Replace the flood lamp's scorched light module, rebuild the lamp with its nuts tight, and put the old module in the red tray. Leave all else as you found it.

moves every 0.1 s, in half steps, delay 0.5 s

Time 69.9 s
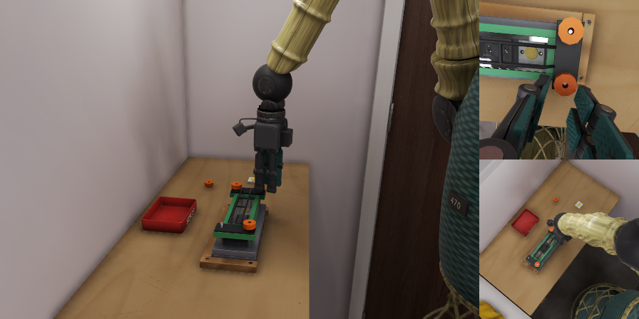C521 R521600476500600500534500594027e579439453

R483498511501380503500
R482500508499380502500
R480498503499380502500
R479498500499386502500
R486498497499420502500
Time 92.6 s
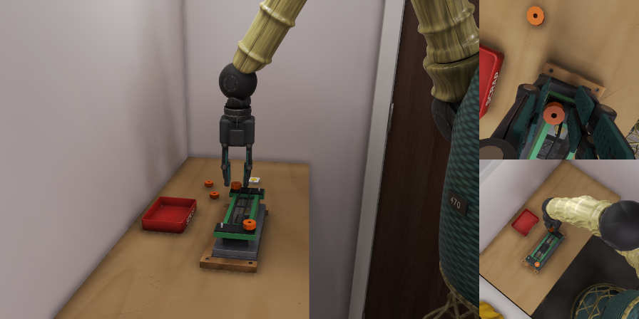C521 R503601485500600499596500473033e567445454

R480500503500384500500
R479500500499380502500
R478500495499378502496
R480500491499378502500e499494604
R482500488499380502500e499498604
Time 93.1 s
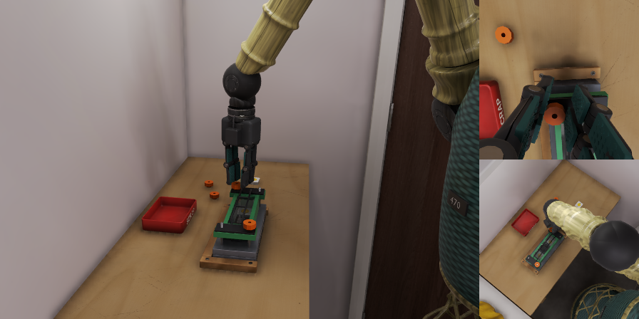C521 R504600484501600500595499469026e567446452

R483500484499380502500
R487500482498380504500
R491500479496388503500
R494500486497422501500
R496500491497460501500
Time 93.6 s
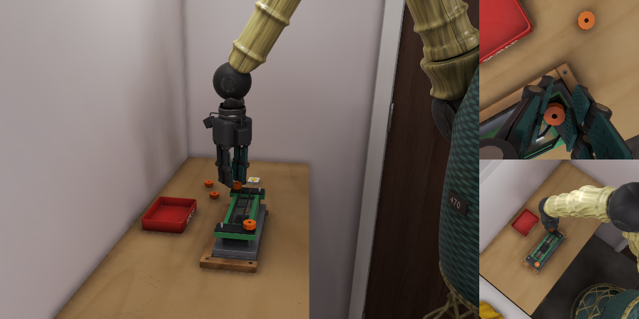C521 R499600483501600501569499572025e567444477

R497498496497484501500
hold
hold
R499500506499550502510
R501500514499600502507
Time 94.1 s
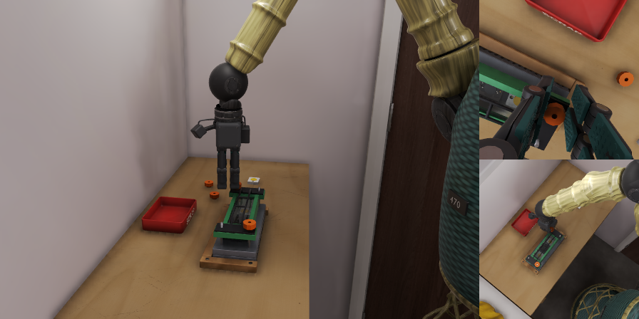C521 R497601480501600501496499600025e566445493

R505500516500620500500
R509500516500620500500
R515500515500620500500e503496418
R518500512500620500500e503500418
R520500506498618499500e504504409
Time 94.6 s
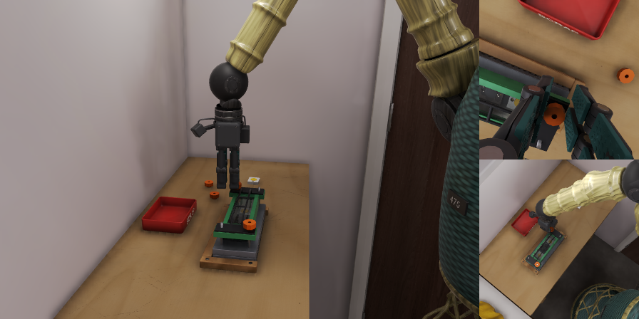C521 R497601481500600499527501596032e567444488

R520500501498618499500e502510403
R520500497500620500500e502514399
R519500494501612498500
R514500494501576498500
R505500498500532500490
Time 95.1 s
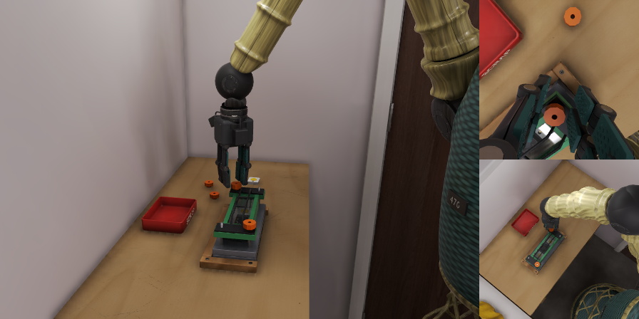C521 R501601485500600499598500518032e567444465

R494500503500466500500
R485500508500410500500
R479500505500382500500
R479500500500378500500
R480500496499378502496
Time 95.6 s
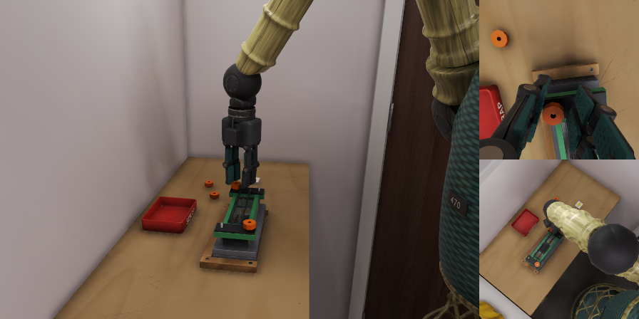C521 R505600484500600500582500442032e567447445

R480500491499380502500
R482500488499380502500
R483500484499380502500e500502602
R488500480499380502500
R491498479496386503500
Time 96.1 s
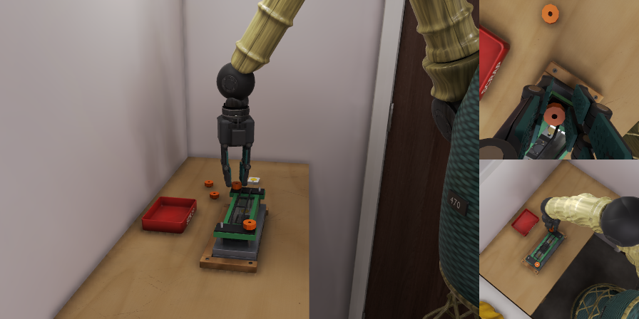C521 R501601485501600500597499525026e567444462

R494498486496422503500
R497498494497468501510
R500500504497532501507
R502500513497588501500
R508500515500616500500
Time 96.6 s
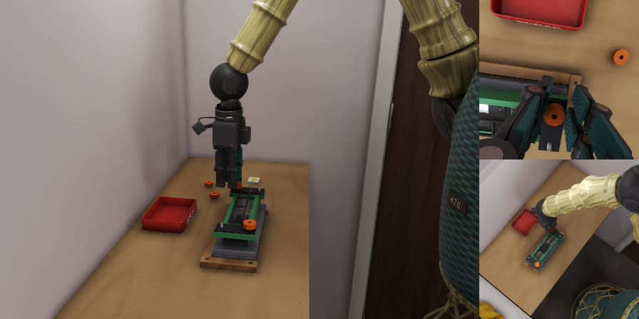C521 R497601480500600501511499599025e567445490

R510498515500620500500
R513498514500620500500
R516500513500618500500
R521500507498618499500e502504415
R522500501498618499500e503508413
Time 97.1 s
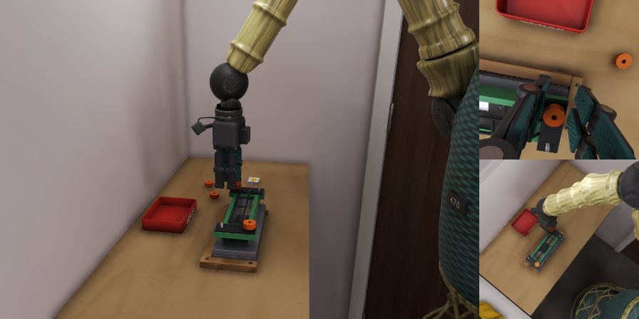C521 R498601482500600499538501593033e567445488

R522500498500618500500e503514402
R519500494501610498500e501520401
R513500493501578498500
R504500497500532500490
R494500503500464500500
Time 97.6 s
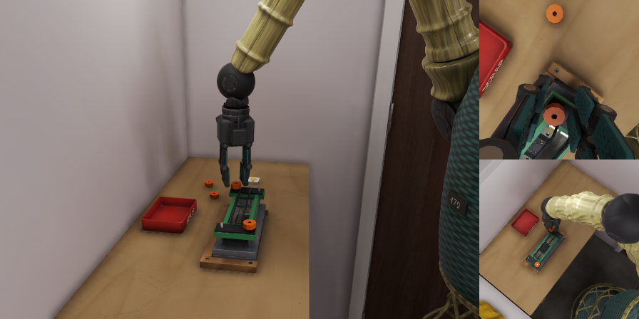C521 R502600485500600499600500495033e567444459

R486500509500410500500
R481500506500384500500
R478500502500380500500
R480500496500380500500
R480500491499382502500
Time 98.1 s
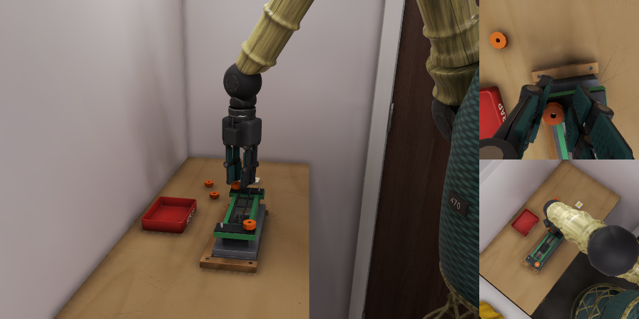C521 R504600484500600500587500451024e567447447

R482500488499380502500
R483500484498380504500
R487500482498380504500
R490500481499386502500e499510595
R494500486499420502500
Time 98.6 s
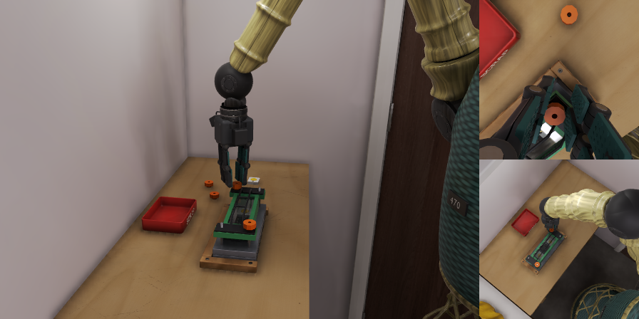C521 R500600484501600500589499545024e567444467

R498500492497468501508
R498500504497534501500
R500500513497590501500
R508498515499616502500
R512498516500618500500
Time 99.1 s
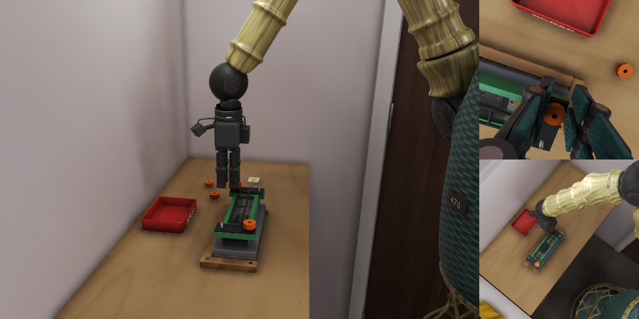C521 R497600480501600501504499600024e567445490

R515500515500618500500
R517500511500618500500
R520500506500618500500
R522500501500618500500e501508410
R520500497500618500500
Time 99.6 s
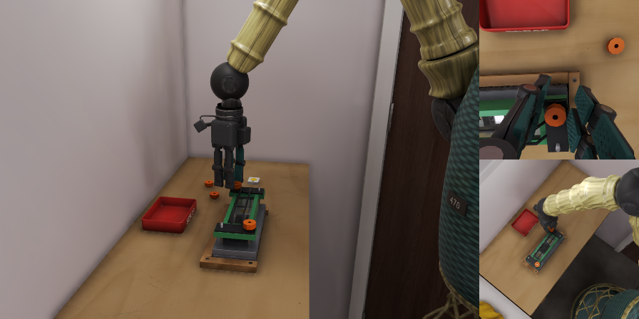C521 R498600482500600500558500581032e567444483

R518500496498612499500
R512500495498578499500
R505500496500532500491
R495500502500464500500
R487500507500410500500
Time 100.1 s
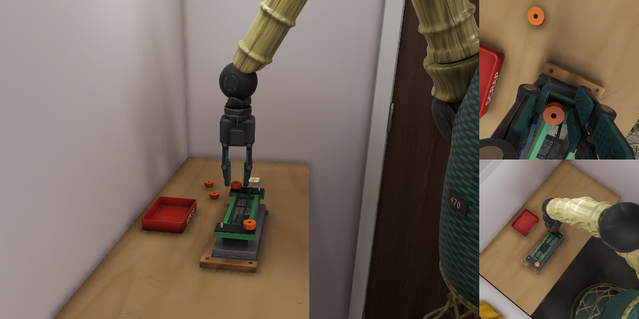C521 R503600485500600500599500484032e567444459

R481500506500384500497
R478500502502378501500
R480500496502378501500
R480500491499380502500
R482500488499380502500
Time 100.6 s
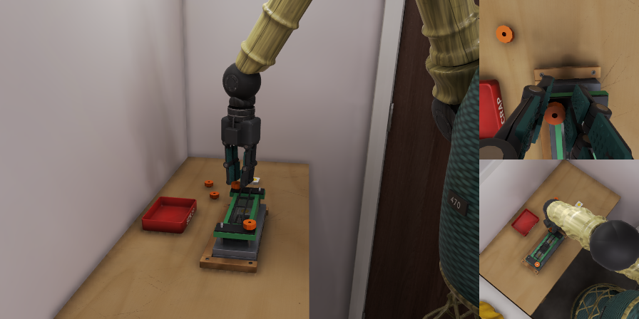C521 R504600484500600499591500459025e567446448

R483500484499378502500e500504602
R488500480499380502500
R491500479496386503500
R494500486496422503500
R496500491497460501500
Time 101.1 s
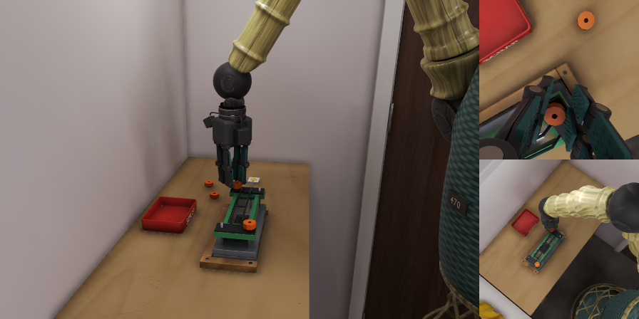C521 R499600483501600500569499572024e567444476

R498500495499484502500
hold
hold
R499500506497550501508
R500500516498600499500
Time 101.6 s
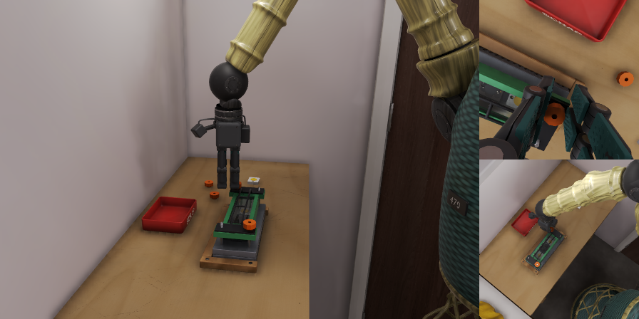C521 R497600480500600500497500600024e567445493

R505500516500620500500
R510500515500620500500
R515500515500620500500e503496418
R517500511500618500500e503500418
R520500506500618500500e504504409
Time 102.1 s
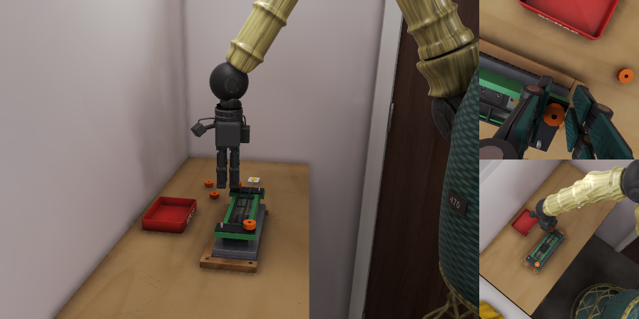C521 R497600482500600499528501596032e567445488

R522498501500618500500e502508403
R522498498500618500500e502514399
R518500496500610500500
R512502495498576499500
R505500496500532500491
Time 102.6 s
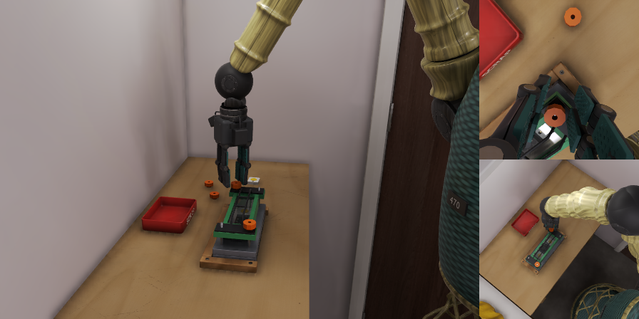C521 R501601485500600500596500528032e567444470

R496500503500466500500
R486500506500410500500
R481500506500384500497
R478500502500378500500
R477500497500378500500
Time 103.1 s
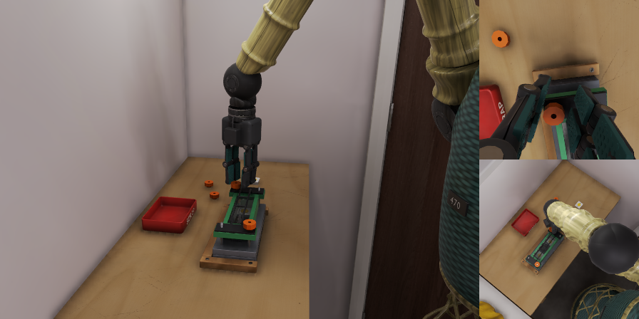C521 R505600484500600499581500442032e567447446

R478500490499378502500
R480498487498378504500
R483498484498380504500
R487498482499378502500
R491498479499386502500e500510593
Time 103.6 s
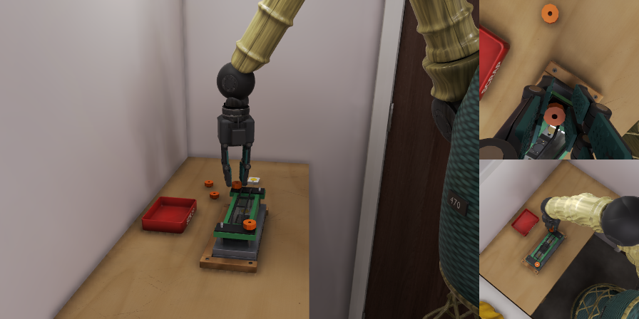C521 R501600485501600500597499524025e567444463

R494498486499422502500e501508571
R498498492499466502508e501504537
R500500504497532501500
R502500513497588501500
R507498517499614502500
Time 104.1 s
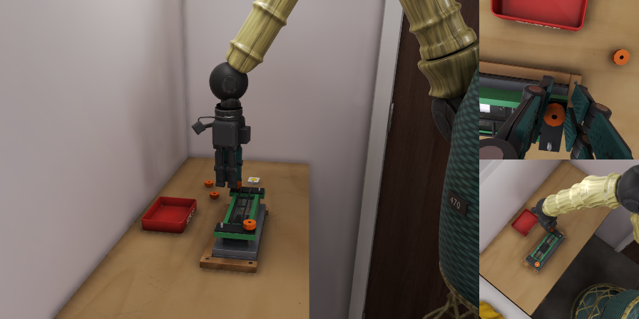C521 R497600481501600501512499599024e567445490

R510498515500620500500
R514500512500620500500
R517500511500618500500
R519500508498618499500
R521500502498618499500
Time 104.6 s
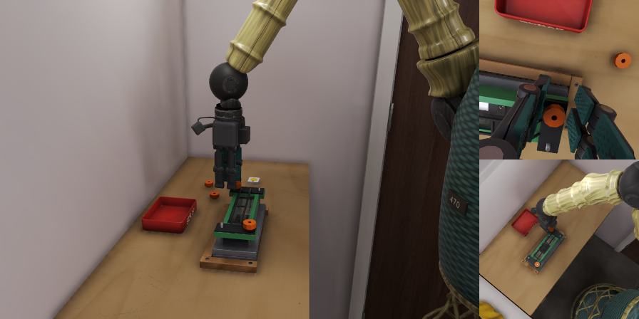C521 R498600482500600500548500588032e567444484

R522500498500618500500
R519500494501612498500
R513500493501576498500
R505500496500530500490
R494500503500466500500
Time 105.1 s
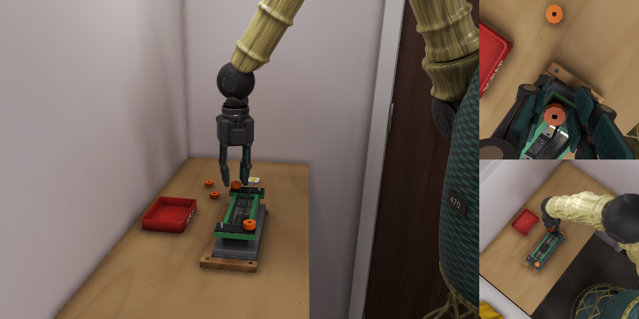C521 R502600485500600499600500495032e567444459

R486500509500410500500
R481500506500384500500e500480609
R478500502500380500500e500484611
R479500498499380502500
R479500493499378502500
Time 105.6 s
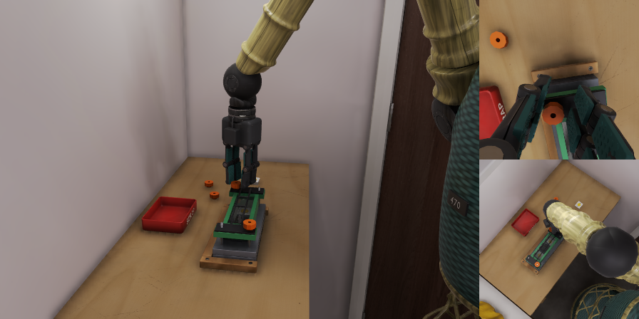C521 R504600484500600500587500451025e567447446

R482498488499380502500
R483498484499380502500
R488498480498380504500
R491498479498386504500
R494498486499420502500
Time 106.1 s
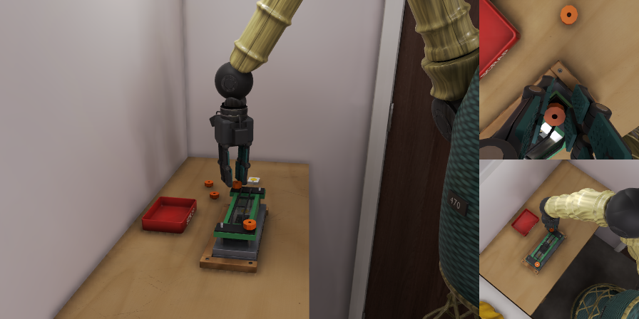C521 R500600484501600500584499555024e567444473

R498498492499468502508
R498500504497534501500
R500500513497590501500
R507500517498614499500
R512498516500620500500e503492418
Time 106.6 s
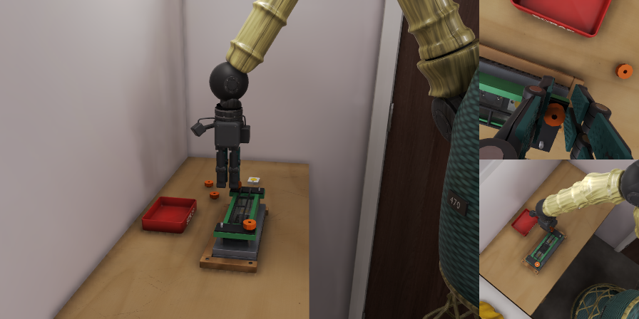C521 R497600480500600500504500600024e567445490

R516498513500620500500
R517500511500618500500
R520500506498618499500
R522500501498618499500
R522500498501618498500
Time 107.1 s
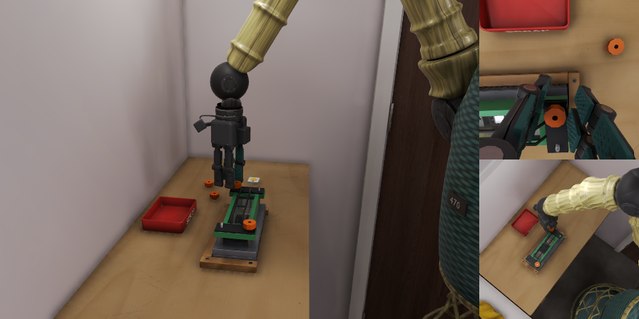C521 R498600483500600500567500575032e567444479

R519500494501610498500
R511500492500576500500
R504500497500530500491
R495500504500466500500
R486500509500410500500
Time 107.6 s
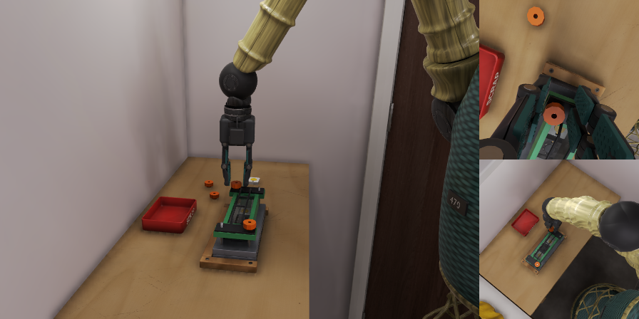C521 R503600485500600499599500483032e567444459

R479500505500384500500
R478500502500382500500e498486606
R480498494502382501500e500490602
R481498490501382503497e501494596
R483498486499380502500
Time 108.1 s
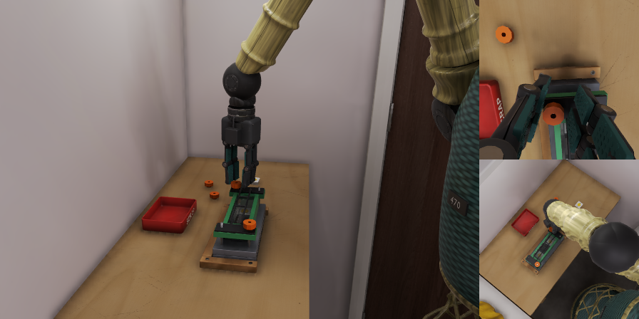C521 R504600484500600500595500470032e567446452

R486498483499382502500
R490498481499382502496
R493498480497388501508
R494498486497422501500
R496498491497460501500
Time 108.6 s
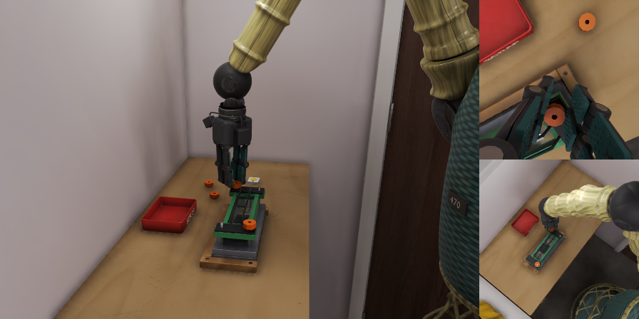C521 R499600484500600500577500564024e567444473

R496498495499486502500
hold
R496498498
hold
hold
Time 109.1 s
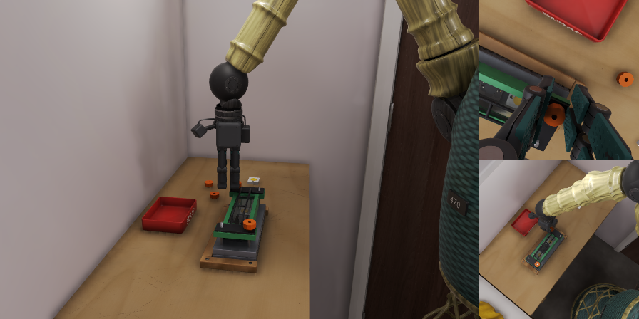C521 R497600480500600500494500600024e567445494

hold
R499498506500550500510
R500498513500600500508
R505498516500620500500
R512500516500622500500e504492420
R517500516500620500500e505496419
R517500514500620500500e503500411
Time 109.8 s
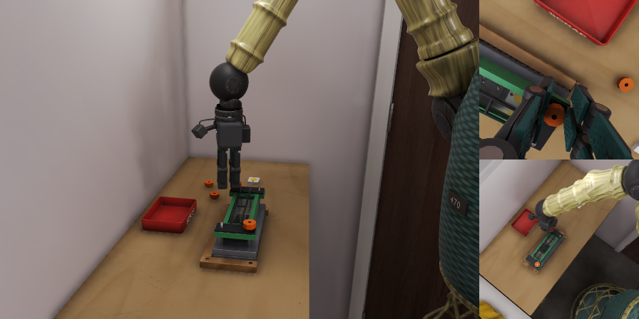C521 R497600480500600500496500600024e567446495

R518500505500618500500e504504404
R521500500500618500500
R522500498500618500500
R518498496500612500500
R514500494498580499500
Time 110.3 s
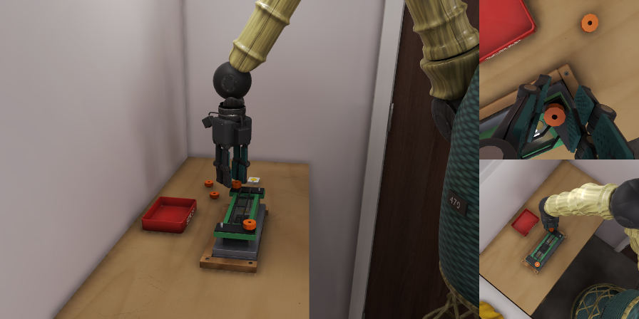C521 R500600485500600500592500539032e567444469

R506500497500532500491
R494500503500464500500
R485500508500410500500
R480500503500384500500
R479500500500378500500
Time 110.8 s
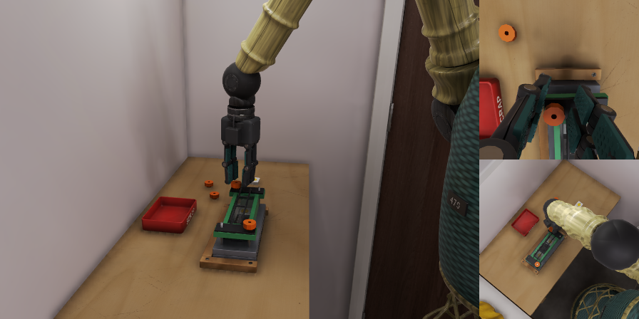C521 R505600484500600500585500448032e568447448

R478500495500378500497
R480500491499380502500
R482500488498380504500e500498602
R483500484499378502500e500502602
R487500482499380502500e499506599
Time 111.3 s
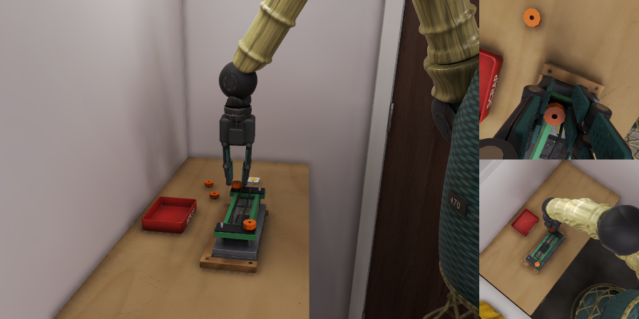C521 R502600485500600500600500502025e567445457

R490498481498388504500
R494498486498422504500
R498500492497468501507
R500500504498534499500
R502500513498588499500
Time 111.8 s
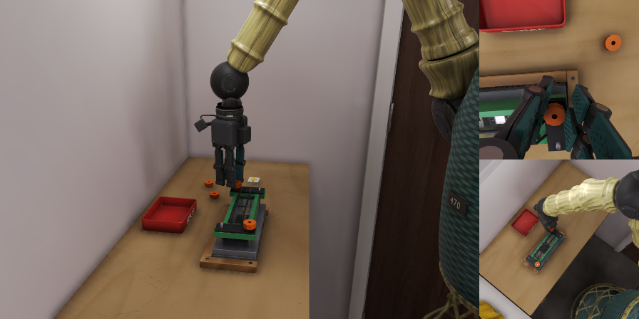C521 R498600482501600501531499595025e567444486

R508498515500614500500
R512498516500620500500
R513500514500618500500
R517500511500618500500
R520500506500618500500e503504413
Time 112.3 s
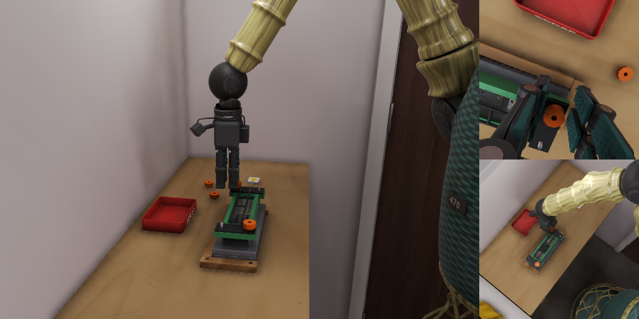C521 R497600481500600499527500596032e567444488

R521500502500618500500
R522500498500618500500
R519500494500612500500
R513500493500578500500
R504500497500530500491
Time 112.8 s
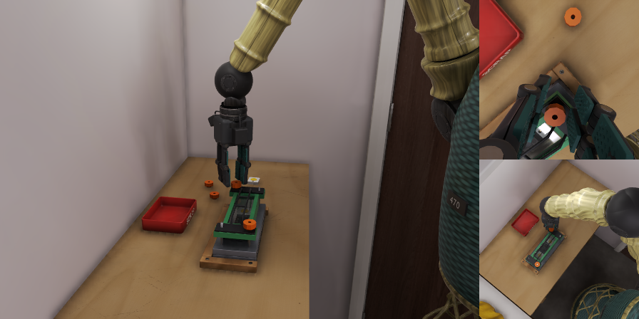C521 R501600485500600500596500528032e567444468

R494500503500466500500
R487500507501410498500
R481500506500384500500
R478500502500380500500
R479500498499378502497
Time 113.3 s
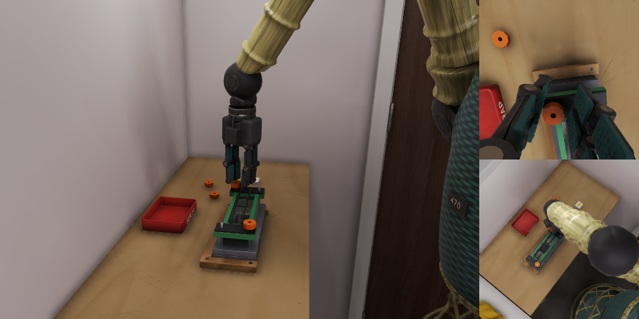C521 R505600484499600500581500442031e568447445

R480500491499380502500
R482500488499380502500e499498599
R483500484499380502500e499502599
R487500482499380502500e500506598
R490500481498386504500
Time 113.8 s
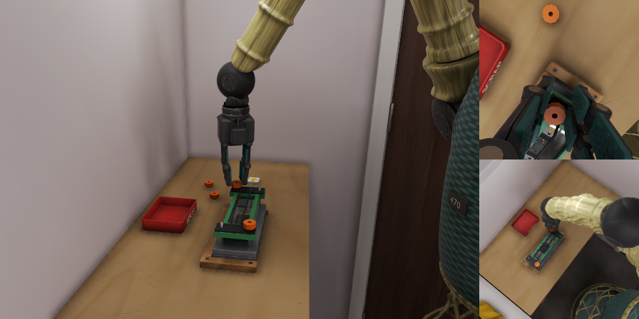C521 R501600485501600500597499524025e567444462

R494500486498422504500
R495500493499468502507
R498500504497534501500
R501500512497588501500
R508498515500614500500
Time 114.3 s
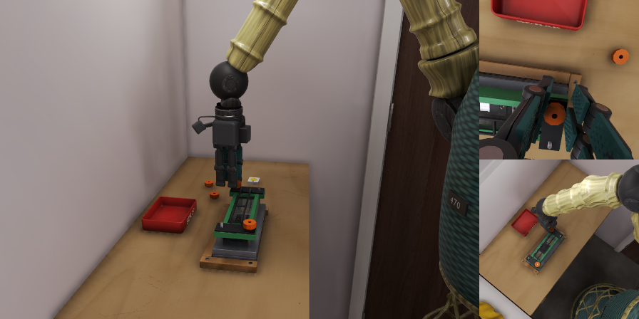C521 R498600481501600501521499598025e567444486

R512498516500620500500
R514500512500618500500
R517500511498620499500e501500417
R519500508498618499500e502504415
R521500502500618500500e503510406
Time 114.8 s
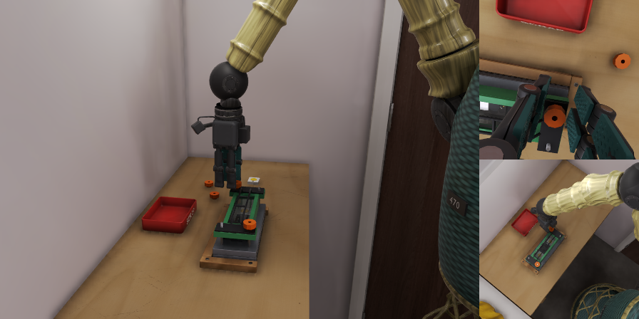C521 R498600482500600500548500588032e567444482

R520500497501618498500e502514399
R519500494501612498500e500520398
R514500494500578500500e500516428
R506500497500530500491
R494500503500466500500
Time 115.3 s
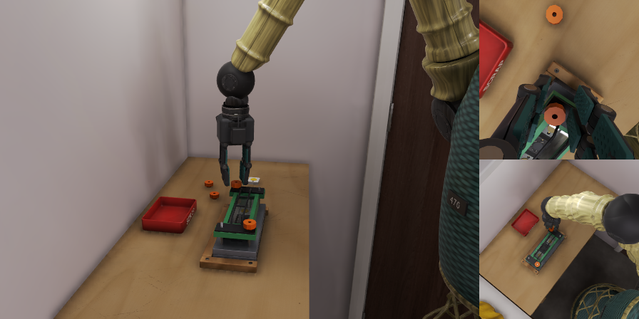C521 R502600485500600499600500506032e567444464

R485500508500410500500
R481500506500384500500
R478500502500378500500
R477500497499378502497
R477500492499376502500
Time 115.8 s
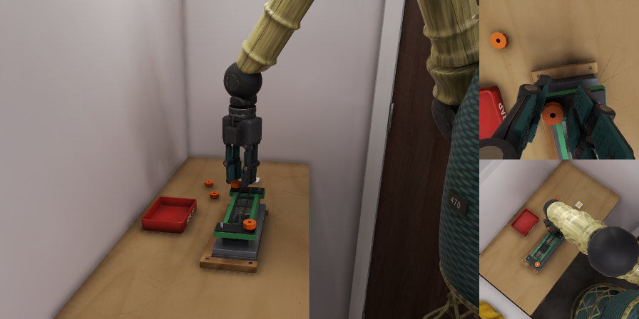C521 R505600484500600500583500444026e568447444

R480500487499378502500
R483500484499380502500
R487500482501378503500e502506598
R490500481500384504500e502510594
R492500485499418502500
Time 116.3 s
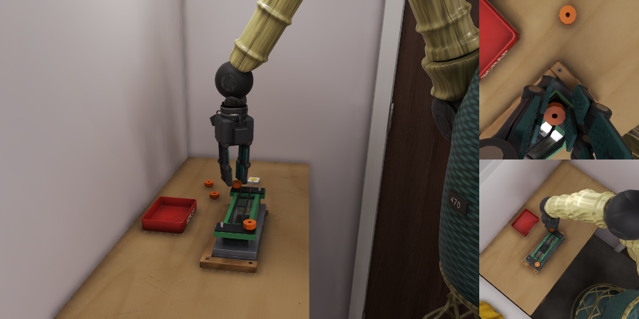C521 R500600484501600500584499555025e567443472

R496500491499458502500
R498500495499484502500
hold
hold
R498498499500500500500
